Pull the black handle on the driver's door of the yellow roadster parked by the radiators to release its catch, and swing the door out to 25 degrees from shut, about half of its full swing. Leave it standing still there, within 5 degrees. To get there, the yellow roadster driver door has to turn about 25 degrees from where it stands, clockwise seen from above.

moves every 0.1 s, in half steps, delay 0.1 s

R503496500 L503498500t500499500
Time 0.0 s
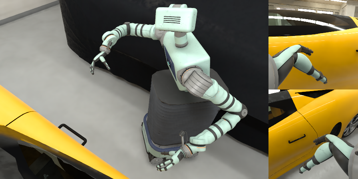C546 R457684466528562427404520481080t513490603i518589604m503590605e496670569 L541727350418556511535534588080t513510603i518411604m503411605e645693403

R502496503 L493496505497504500500t500494501i500506501m500506500
R500496507501502502500 L479492512490512497500t500489501i500511501m500512500
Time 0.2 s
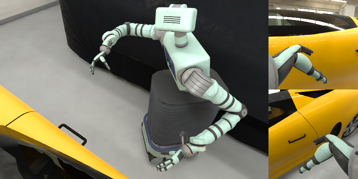C546 R458684466528562427404520481080t513490603i518589604m503590605e496670570 L540726350418557511536534587080t513508604i518413605m503412605e644693403

R498496514502502503500 L462488522482522495500t500485501i500513501m500512500
R498496521504502502500 L446484531477530494500t500487500i500511500m500512500
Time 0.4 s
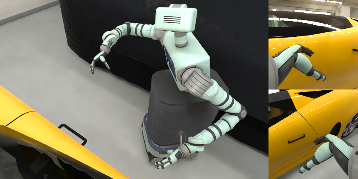C546 R457684468526563427404520482080t513490603i518589604m503590605e497669571 L536725353420559514543539581066t513500605i518422606m503421605e643695400

R497494531505504504500 L434482539470536492500t500489500i500511500m500512500
R496492539507506507500 L423480544463540492500t500488500i500510500m500512500
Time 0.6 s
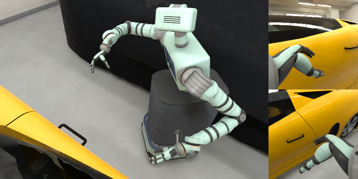C546 R456683472523566428403518485080t513490603i518589604m503590605e498668573 L526724358426565518558548565048t513491605i518430606m503430605e640698395

R493492546509508506500 L419478544458540493500t500494500i500511500m500511500
R492492552509510506500 L419478544457540494500t500496500i500505500m500505500
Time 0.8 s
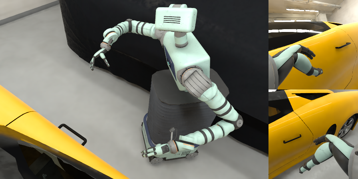C546 R455683478519569430402516489080t513490603i518589604m503590605e500665576 L517722363431570518568556547037t513486605i518436606m504436605e634702389

R491490557510510508500 L417480546457540494500t500497500i500504500m500504500e430538439
R492488562513510508500 L419480544455538495500t500497500
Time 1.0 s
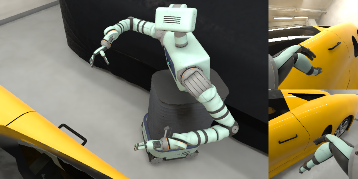C546 R454682484514572432401513493080t513490603i518589604m503590605e504662580 L507720368435574516575561526034t513485605i518438606m504438605e627706382

R491490565515512507500 L419480544453538496500t500497499i500504499
R491490565515512507500 L418480543452536497500t501488498i500509498m500505499
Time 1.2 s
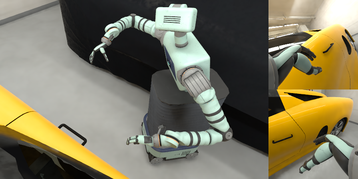C546 R453682490510575435401512497080t513490603i518589604m503590605e507658584 L500719372437577512578562509032t513483604i518439605m504439605e618709375

R490490563515512507500 L419482542452534497500t500499500i500499500m500501500
R490490563515514507500 L421484541451534496500i500497501m500499500
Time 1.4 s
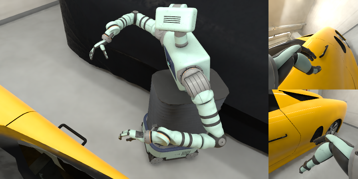C546 R451681497505579439400509503080t513490603i518589604m503590605e511654587 L491717376439579505578561487023t513478604i518443605m504441605e607711368

R491488560513514505500 L423486539451534496500e390492437
R491490557512512504500 L425486535452534494500e387482443
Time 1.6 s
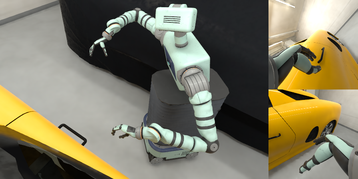C546 R450680504500582443401506509080t513490603i518589604m503590605e515650589 L482716380441581497576555465029t513481604i518439606m504439605e595710361

R492492552512510504500 L426488534451534493500e383470445
R494492548511510502500 L430490532450534491500e384460452
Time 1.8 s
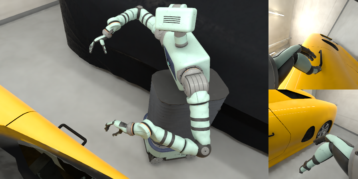C546 R448680510497584447401505513080t513490603i518589604m503590605e518647591 L473715384442581489572544446030t513482604i518439606m504439605e583707355

R496492539508510501500 L435492529452534490500e386452460
R497492531507508503500 L440494525453534489500e391448469
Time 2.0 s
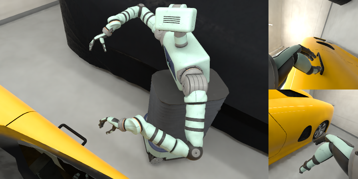C546 R447679515495586449402504517080t513490603i518589604m503590605e520644592 L466714386443580481565529430030t513482604i518439606m504439605e570702351

R499494523506506501500 L443496520454534486500e394446481
R499494516 L448496517454534483500e401448494
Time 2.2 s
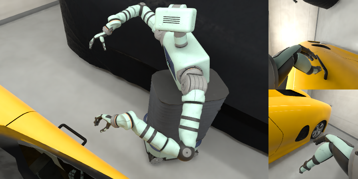C546 R447679518493587452402503520080t513490603i518589604m503590605e521643592 L457714389445578471554507416030t513482604i518439606m504439605e559696348

R501496509501502502500 L454498515456536482500e406450505
R502498503 L458500513457538481500e412456513
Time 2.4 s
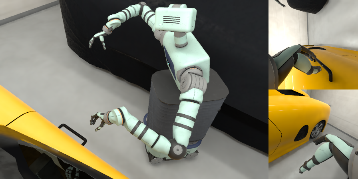C546 R447679519492587452402502520080t513490603i518589604m503590605e522642593 L453715390446577467545493411030t513482604i518439606m504439605e549691348

L463500506459538480500e417460521
L466502504460538477500e423464527
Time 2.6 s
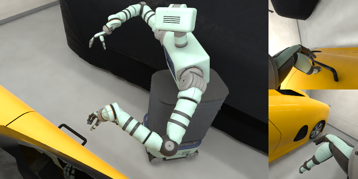C546 R447679519492587452402502520080t513490603i518589604m503590605e522642593 L449715390447576462530475408030t513482604i518439606m504439605e540686350

L471504503461538476500
L476504500463538475500
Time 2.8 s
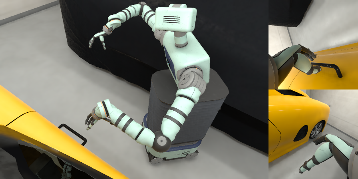C546 R447679519492587452402502520080t513490603i518589604m503590605e522642593 L445716390448575458513459410030t513482604i518439606m504439605e532682353

L479504495466540472500
L484506491469540470500
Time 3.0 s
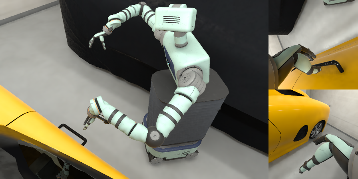C546 R447679519492587452402502520080t513490603i518589604m503590605e522642593 L443717390449574456494446416031t513482604i518439606m504439605e525679357

L489506491473538472500
L493506490477534474500
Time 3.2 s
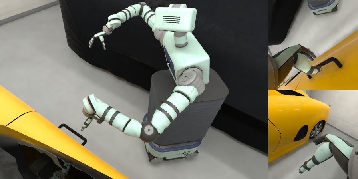C546 R447679519492587452402502520080t513490603i518589604m503590605e522642593 L441718389451575456475440424031t513482604i518439606m504439605e520676361

L496504491483526480500
L499502491488518486500
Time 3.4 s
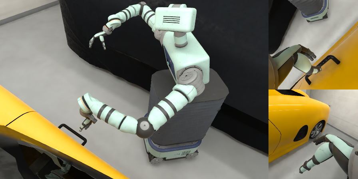C546 R447679519492587452402502520080t513490603i518589604m503590605e522642593 L440719388452576456462437432031t513482604i518439606m504439605e517674364

L501500494493510490500
hold
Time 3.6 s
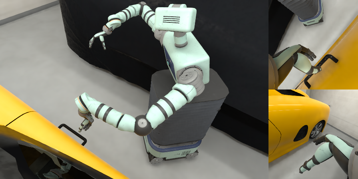C546 R447679519492587452402502520080t513490603i518589604m503590605e522642593 L440720387454577456457437435031t513482604i518439606m504439605e515673366

hold
hold
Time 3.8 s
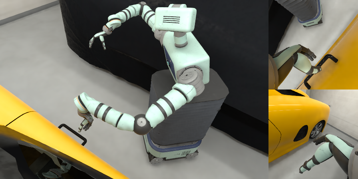C546 R447679519492587452402502520080t513490603i518589604m503590605e522642593 L440720387454577456456437435031t513482604i518439606m504439605e515673366

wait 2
R504494499 L506494498
hold
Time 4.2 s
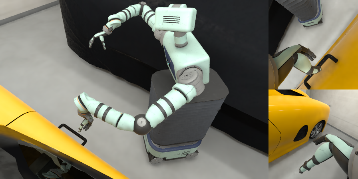C546 R447679519492587452402502520080t513490603i518589604m503590605e522642593 L440719387454577456456437435031t513482604i518439606m504439605e515673366

R504494499
hold
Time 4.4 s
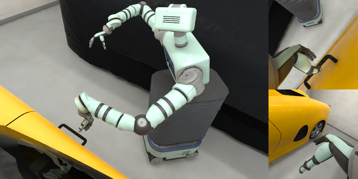C546 R447679519492587452402502520080t513490603i518589604m503590605e522642593 L441719387454577456456437435031t513482604i518439606m504439605e515673366

hold
L497516492502500499500
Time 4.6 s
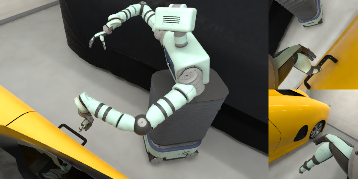C546 R447679519492587452402502520080t513490603i518589604m503590605e522642593 L441719387454577456456437435031t513482604i518439606m504439605e515673366

L492532486505500497500
L492538486507500495500
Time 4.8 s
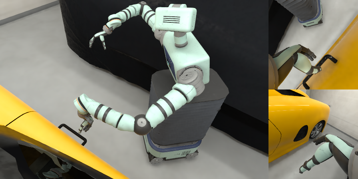C546 R447679519492587452402502520080t513490603i518589604m503590605e522642593 L440723385455579457455439434031t513482604i518439606m504439605e515675367

L494538487508500497500t500497500i500504500m500503500
L494536485506500498500t500495500i500507500m500505500
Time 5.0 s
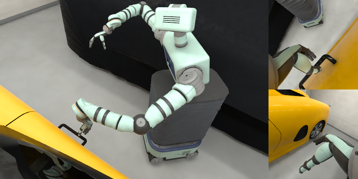C546 R447679519492587452402502520080t513490603i518589604m503590605e522642593 L438728384457581460455442432029t513482604i518440606m504439605e515677369

L495530486505500497500t500495500m500505500
L495520489t500495500i500507500m500505500
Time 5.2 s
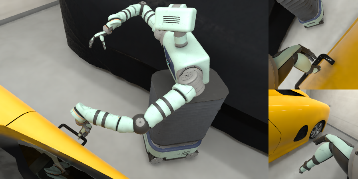C546 R447679519492587452402502520080t513490603i518589604m503590605e522642593 L438732382458582462454444431022t513478604i518445606m504443605e514678371

L493510493t500496500i500507500m500505500
L495502493t500496500i500507499m500505500
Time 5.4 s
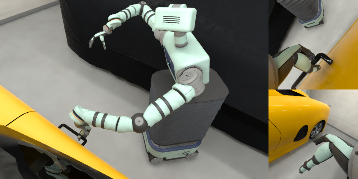C546 R447679519492587452402502520080t513490603i518589604m503590605e522642593 L436734381458582462453444431016t513476604i518448606m504446605e513678372

L499498496t500496500i500507499m500505500
L500498497t500496500i500506500m500505500
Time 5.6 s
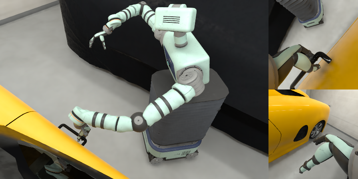C546 R447679519492587452402502520080t513490603i518589604m503590605e522642593 L436734381458582462454444431010t513474605i518452605m504449605e513678372

Lt500496500i500501500m500505500
L502496499t500495500i500500499m500505500
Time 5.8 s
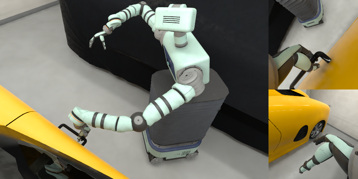C546 R447679519492587452402502520080t513490603i518589604m503590605e522642593 L436734381458582462454444431007t513471605i518452607m504452605e513678373

Lt500495500m500505500
Lt500495500m500505500
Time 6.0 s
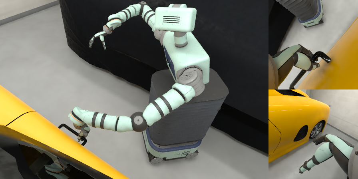C546 R447679519492587452402502520080t513490603i518589604m503590605e522642593 L436734381458582462454444431002t513468605i518452605m504455606e513678373

Lt500495500
Lt500496498i500503499m500502499
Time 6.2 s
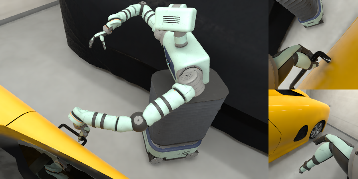C546 R447679519492587452402502520080t513490603i518589604m503590605e522642593 L436734381458582462454444431000t513466605i518452605m503457606e513678373

Lt502481491i499513495m500506496
Lt504469480i498522488m501511492
Lt506465475i498525485m501513491
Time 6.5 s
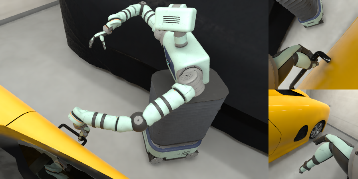C546 R447679519492587452402502520080t513490603i518589604m503590605e522642593 L436735381458582462454444431000t513463603i518455604m503458605e512678373

L514492517501502502500t506467477m502511493
L534492545500506503500t506469478
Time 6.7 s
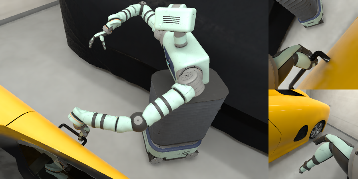C546 R447679518492587452402502520080t513490603i518589604m503590605e522642593 L436735381458582462453444431000t513461602i518456604m503460603e513679372

L549492566498510501500
L557492578500512500500i498522487m501509495
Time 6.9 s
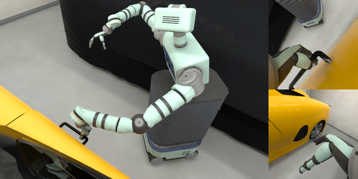C546 R446679518492587452402502520080t513490603i518589604m503590605e522641593 L439735385456581462452443433000t512463603i517457603m503461603e516681369

L565490586500512500500
L568490587500512500500
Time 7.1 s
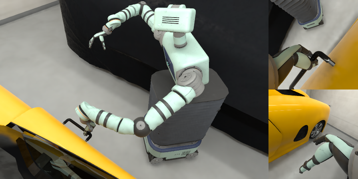C546 R447679518492587452402502520080t513490603i518589604m503590605e522641593 L446735396454581464449443436000t513462602i518457603m504461603e518682367

L565492579500510500500t506467477m500510494
L557492565500510500500
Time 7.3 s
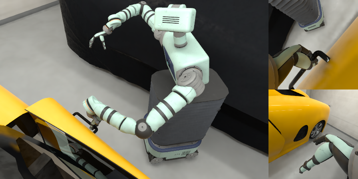C546 R447678519492587452402502520080t513490603i518589604m503590605e523641593 L452735404453581466447443438000t513460601i518455604m505459604e520684367

L551494555502510499500
R502498499 L548492552502510499500
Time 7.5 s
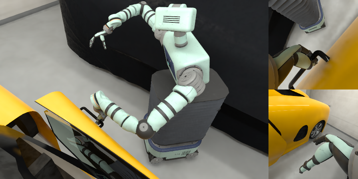C546 R447679519492587452402502520080t513490603i518589604m503590605e522642593 L458735411451581467445442440000t513460602i518455604m504460603e520685367

L543492543
R504496502 L534492535500504500500
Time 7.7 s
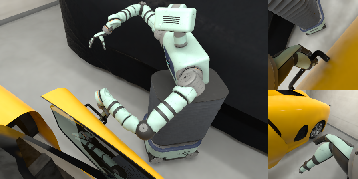C546 R447679518492587452402502520080t513490603i518589604m503590605e522641593 L463735416450581469443443441000t513460602i518455604m504460603e520685367

L523492523500504500500
L515492514
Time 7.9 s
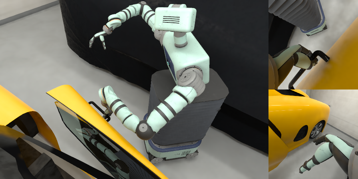C546 R447679519492587452402502520080t513490603i518589604m503590605e522642593 L466735420450581470442442443000t513460601i518455604m504460603e520686367

L509492506500502500500
hold
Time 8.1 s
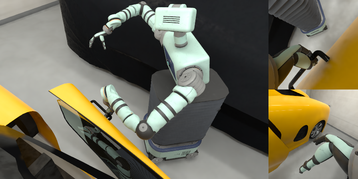C546 R447679519492587452402502520080t513490603i518589604m503590605e522642593 L467735421449581470442442443000t513460601i518455604m504460603e520686367

L503492500
hold
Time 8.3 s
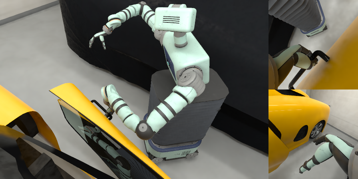C546 R447679519492587452402502520080t513490603i518589604m503590605e522642593 L467735421449581470441442443000t513460601i518455604m504460603e520686367

hold
R504494499 L503494500
R506488501
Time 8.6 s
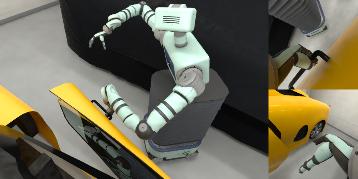C546 R447678519492587452402502520080t513490603i518589604m503590605e522642593 L467735421449581470441442443000t513460601i518455604m504460603e520686368

R506482501e496498498 Le507496510
R504476499e495494496 L503496500e510490515
